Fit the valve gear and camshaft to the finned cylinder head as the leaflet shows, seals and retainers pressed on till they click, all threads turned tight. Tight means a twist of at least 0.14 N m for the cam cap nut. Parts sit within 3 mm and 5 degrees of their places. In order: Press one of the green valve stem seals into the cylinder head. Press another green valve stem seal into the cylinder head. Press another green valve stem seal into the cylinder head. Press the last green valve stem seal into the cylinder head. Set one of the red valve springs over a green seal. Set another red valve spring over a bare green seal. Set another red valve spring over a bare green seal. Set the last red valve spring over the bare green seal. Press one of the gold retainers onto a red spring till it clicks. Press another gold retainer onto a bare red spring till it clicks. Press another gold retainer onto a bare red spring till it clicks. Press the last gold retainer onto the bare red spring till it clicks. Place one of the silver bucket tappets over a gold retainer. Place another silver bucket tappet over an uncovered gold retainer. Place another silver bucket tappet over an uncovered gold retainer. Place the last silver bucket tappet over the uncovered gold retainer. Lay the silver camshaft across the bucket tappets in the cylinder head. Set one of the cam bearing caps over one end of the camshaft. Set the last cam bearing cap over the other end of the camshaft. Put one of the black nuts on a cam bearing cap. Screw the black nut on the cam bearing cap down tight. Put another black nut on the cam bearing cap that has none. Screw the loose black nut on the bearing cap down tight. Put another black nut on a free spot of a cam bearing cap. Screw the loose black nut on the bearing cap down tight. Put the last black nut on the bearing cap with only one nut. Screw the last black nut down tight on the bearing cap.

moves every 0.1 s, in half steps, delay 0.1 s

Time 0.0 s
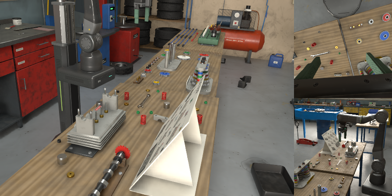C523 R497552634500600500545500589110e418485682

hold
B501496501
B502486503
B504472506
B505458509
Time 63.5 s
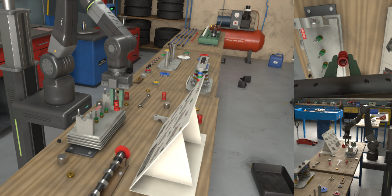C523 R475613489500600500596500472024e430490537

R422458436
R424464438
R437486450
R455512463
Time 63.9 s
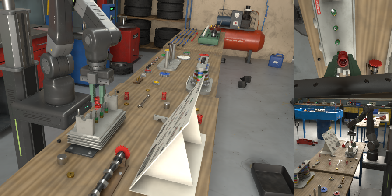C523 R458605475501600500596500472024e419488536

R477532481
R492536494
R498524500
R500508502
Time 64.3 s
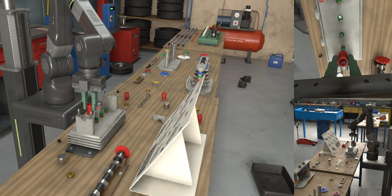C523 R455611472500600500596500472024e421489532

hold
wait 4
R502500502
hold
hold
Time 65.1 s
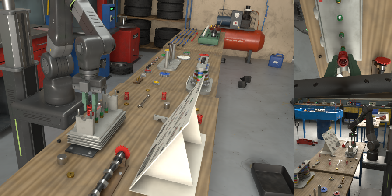C523 R455612472500600500596500472024e422489531

hold
R498510502
R498524502
R500532502
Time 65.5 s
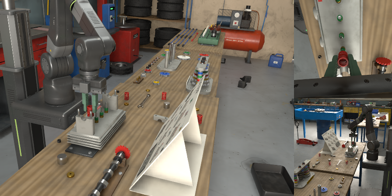C523 R455613473500600500596500472024e422490531

R500534502
R498532502
R498530500
R498524500
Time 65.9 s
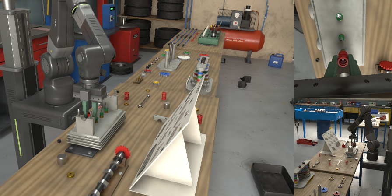C523 R455620473500600500596500472024e426491527

R500518502
R500514502
R500512502
R498506502
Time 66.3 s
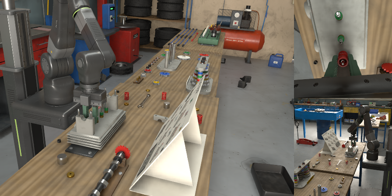C523 R455625472500600500596500472024e429493523

R498502502
hold
hold
R500498502
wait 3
R498500500500500500512
hold
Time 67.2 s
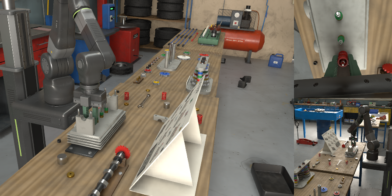C523 R455625473500600500596500472024e430493523

hold
hold
hold
R500498502
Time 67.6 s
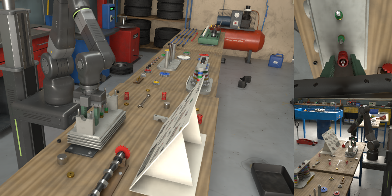C523 R455625472500600500596500472036e430493523

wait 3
R498480502
R500460504500500500508
R502434516
R507422532
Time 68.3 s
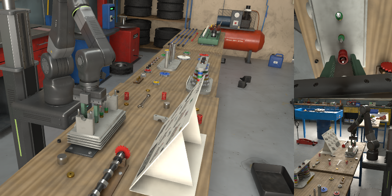C523 R455621473500600500596500472036e427492526

R514428562
R521446587
R525458601
R525464603
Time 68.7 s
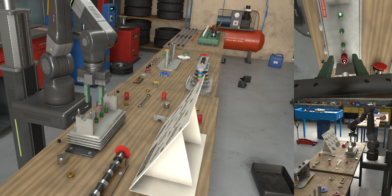C523 R458607484500600499596500472044e417487540

R525470605
R525476607
R525486607
R527496607
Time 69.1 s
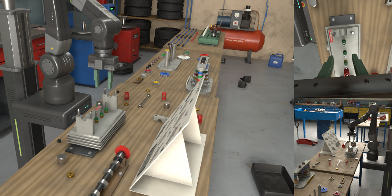C523 R464600509500600499596500472044e403485552

R527508609
R527516609
R527526605
R527534603
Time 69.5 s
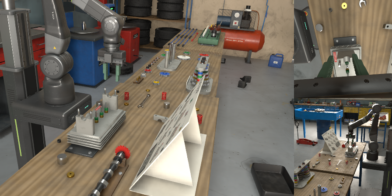C523 R470601532500600499596500472044e401485553

R527542601
R525546601
R525550599
R525550599
